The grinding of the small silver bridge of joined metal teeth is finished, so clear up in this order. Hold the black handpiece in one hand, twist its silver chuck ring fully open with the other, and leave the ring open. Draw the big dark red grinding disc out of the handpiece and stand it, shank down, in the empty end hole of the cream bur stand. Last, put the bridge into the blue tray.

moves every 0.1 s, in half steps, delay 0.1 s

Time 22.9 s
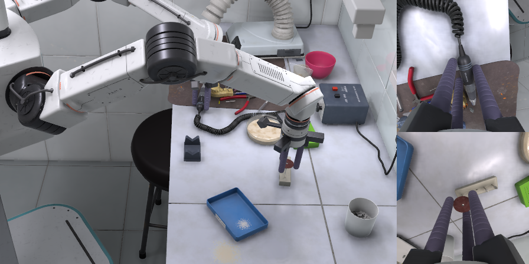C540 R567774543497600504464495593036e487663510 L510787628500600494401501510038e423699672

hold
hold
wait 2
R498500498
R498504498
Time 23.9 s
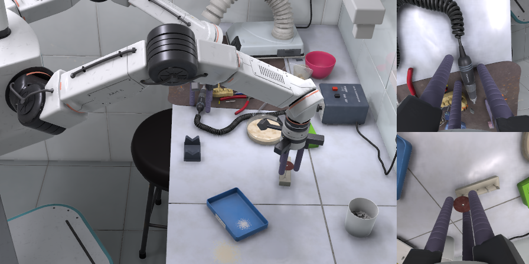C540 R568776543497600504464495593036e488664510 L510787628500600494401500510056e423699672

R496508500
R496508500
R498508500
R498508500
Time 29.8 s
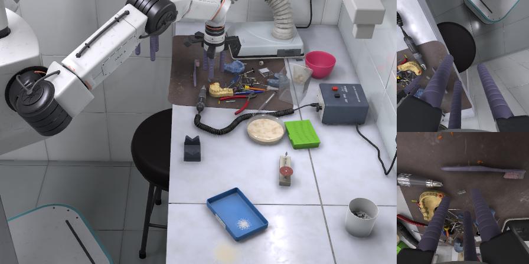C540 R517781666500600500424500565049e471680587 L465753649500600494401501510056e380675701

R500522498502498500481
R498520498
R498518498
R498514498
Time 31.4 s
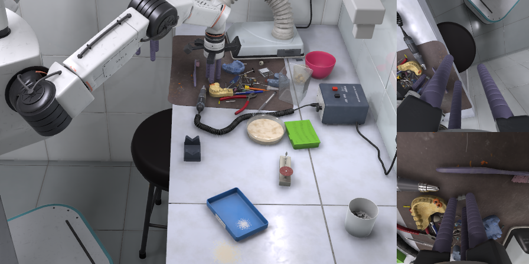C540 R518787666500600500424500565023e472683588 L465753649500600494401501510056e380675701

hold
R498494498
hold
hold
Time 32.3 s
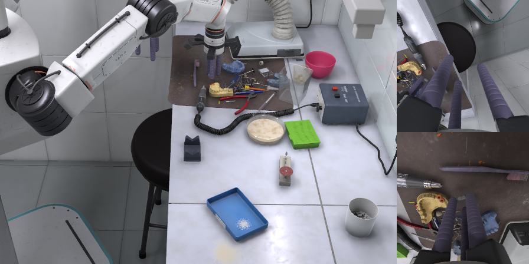C540 R518782666500600500424500565023e471681588 L465753649500600494401501510056e380675701

R501432458500504500500
R505430434500504500500
R505442414500504500500
R507456402500504502500e509440428
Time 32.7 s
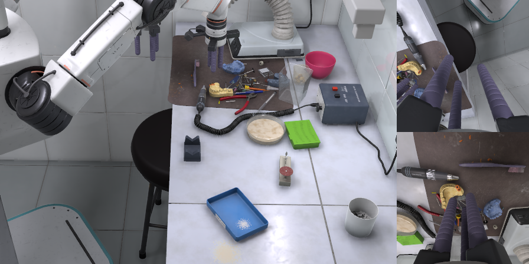C540 R519768655501600500425500567023e470667580 L464753649500600494401501510056e380675701

R507466396498506502500e509450426
R507474394498506502500
R507480392498504502500
R507484390498504500500
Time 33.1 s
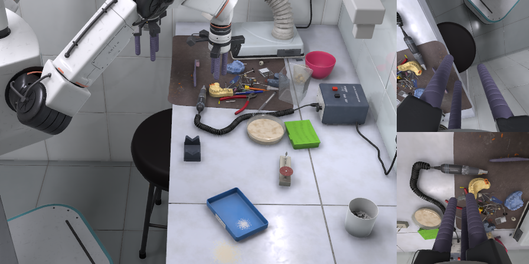C540 R521761630500600500428500570023e470651558 L465753649500600494401501510056e380675701

R507486392498506500500
R507488392498506500500
R507490392500504500500
R507494392500504500500
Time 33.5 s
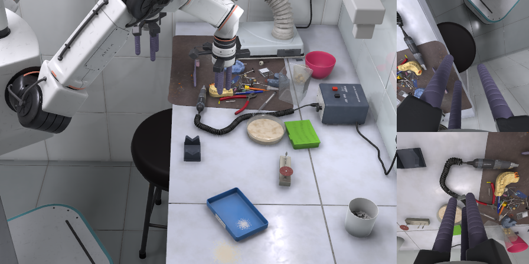C540 R523759609501600500431500572023e469644546 L465753649500600494401501510056e380675701

R507496392498506502500e501488430
R509498392498506500500e499492430
R509500392498504500500e495494432
R507502394498504500500e493498436
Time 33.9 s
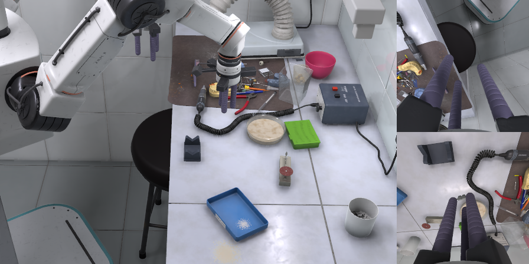C540 R526759585500600501434500575023e468640528 L465753649500600494401501510056e380675701

R505502394498506500500e491500438
R505504394498506500500
R507506394498506500500
R507510394498506500500
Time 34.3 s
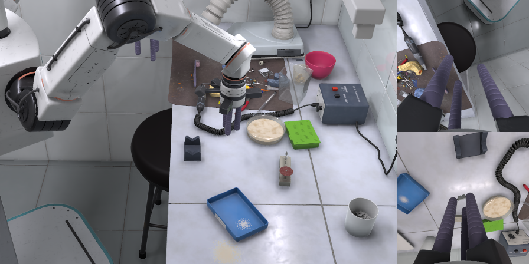C540 R528760561500600501437500577023e465640512 L465753649500600494401501510056e380675701

R507514394498504500500
R507518394498504500500e495514442
R507520396498506500500e497518444
R507526400498506500500e499518456
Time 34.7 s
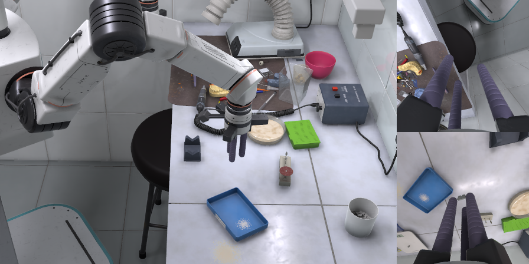C540 R530764537500600500440500580023e462642498 L465753649500600494401501510056e380675701

R505534404498504500500e502508486
R505546414498504500500e512500518
R505550430498504498500e524502532
R503542454500504498500e524508520
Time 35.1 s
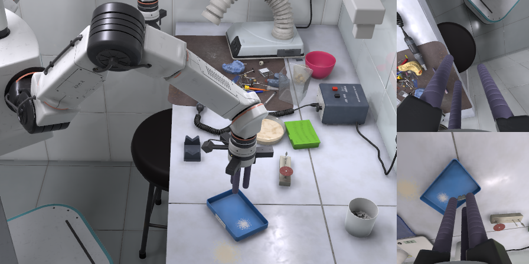C540 R532773517499600500443500582023e462644493 L465753649500600494401501510056e380675701

R500528474
R498514490
hold
hold
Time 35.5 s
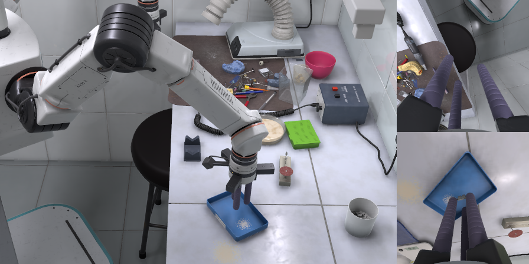C540 R533779512500600501444500583023e466645494 L465753649500600494401500510056e380675701

hold
R498496500
hold
R498496502
R496496504
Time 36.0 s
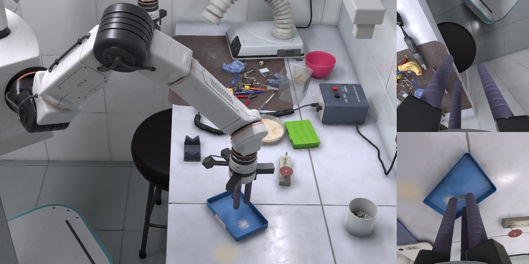C540 R533779512500600500444500583023e465645494 L465753649500600494401500510056e380675701

hold
hold
hold
R498504500
R498512500
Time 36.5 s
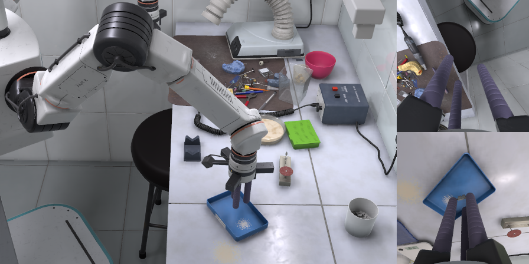C540 R533779513500600500444500583023e465645495 L465753649500600494401500510056e380675701

R498520500
R498526500
R498526502
R498522502
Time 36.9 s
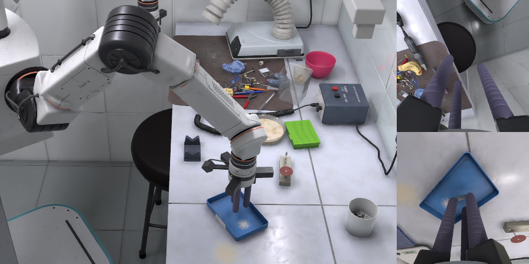C540 R533784512500600500444500583023e468647495 L465753649500600494401500510056e380675701

R498514500
R498506500500500500510
R498500500498500500506
hold
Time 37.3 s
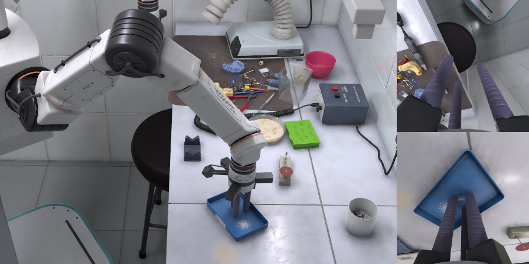C540 R533788512500600500444500583023e471649496 L465753649500600494401500510056e380675701

hold
hold
hold
hold
hold
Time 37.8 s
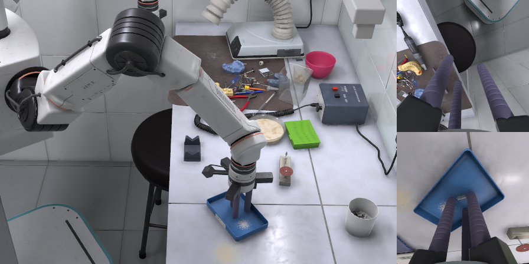C540 R533788512500600500444500583029e471649496 L465753649500600494401500510056e380675701

R496486502
R496472502500500500507
R498450500
R498430500500500500514
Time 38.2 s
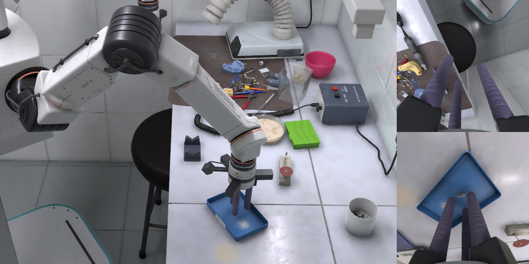C540 R533784513500600500444500583029e469647496 L465753649500600494401500510056e380675701

R498416500
R496410500500500500505e458460529
R498414500e463458552
R498424502500500500500e471466552
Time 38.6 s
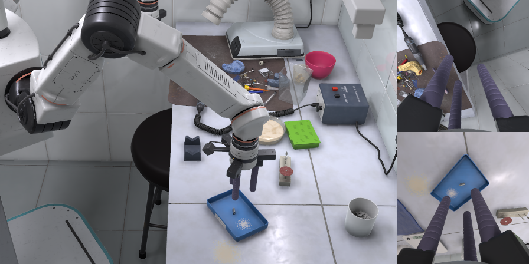C540 R533766512500600500444500583048e459639498 L465753649500600494401500510056e380675701

R498446500e482478538
R498468500e492488524
R498484500e500496512
Re504502506
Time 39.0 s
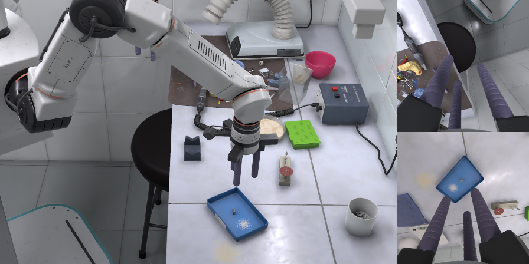C540 R533755513500600500444500583048e453633506 L465753649500600494401500510056e380675701

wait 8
R496498500
hold
hold
hold
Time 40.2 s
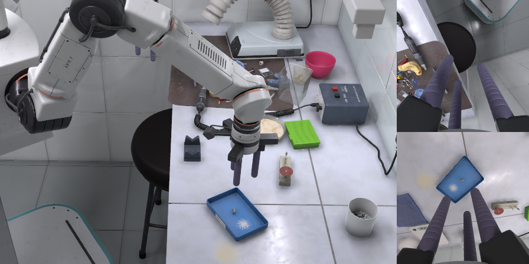C540 R533755513500600500444500583048e453633507 L465753649500600494401500510056e380675701

R498498502
hold
hold
hold
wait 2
